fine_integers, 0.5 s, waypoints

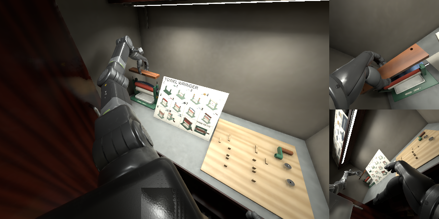R 197 -20 182, -28 96 6, 96 27 3, 96, tips 15 -12 123, 21 106 124, 4 106 125, -13 107 122, -28 104 102. L 249 861 261, 1 1 -100, -87 -50 -2, 44, tips 14 -17 124, 23 -76 126, 6 -76 125, -10 -42 56, -22 -42 51. Base. Head 63 41. Camera 26 79 588, 34 67 -66, 89 -45 0
19732,-2046,18151,-9451,-12986,-10484,9600,1496,-1203,12307,2110,10565,12424,396,10633,12532,-1253,10669,12163,-2813,10437,10222,24924,86075,26110,-26998,15684,-54,4375,1433,-1745,12433,2309,-7617,12551,572,-7623,12512,-1039,-4199,5616,-2204,-4159,5088,0,0,0,10995,7204

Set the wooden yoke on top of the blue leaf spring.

19693,-2059,18176,-9447,-12996,-10490,9600,1492,-1200,12307,2112,10562,12425,393,10631,12533,-1256,10666,12164,-2815,10434,10224,24741,86216,22772,-27092,15820,120,2884,1723,-5249,11336,2154,-5663,12133,572,-5822,11812,-1059,-4220,5604,-2145,-4181,5143,-5,0,3,10989,7204
